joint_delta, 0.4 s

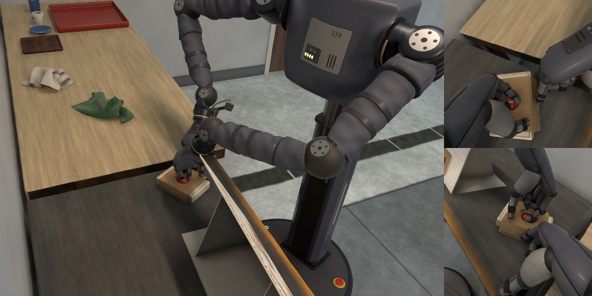R joints 32 74 -98 120 -25 -26 114, 305 -229 802, -6 33 -94, 98 19 0, 62, tips 15 -8 124, 15 95 127, 6 44 74, -10 40 66, -22 39 60. L joints 55 -3 -93 75 53 -55 35, 383 -191 827, -31 6 -95, -57 78 24, 16, tips 15 -24 125, 15 -67 124, 6 -44 74, -10 -41 66, -22 -39 60. Torso joints 788. Camera 1034 526 1639, -59 -55 -59, -72 69 7

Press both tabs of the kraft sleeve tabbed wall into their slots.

R501500501500500501500502t500500500i500505498m500500500r500500500l500500500 L500499501499500499499502t500500500i499496502m500500500r500501500l500500500
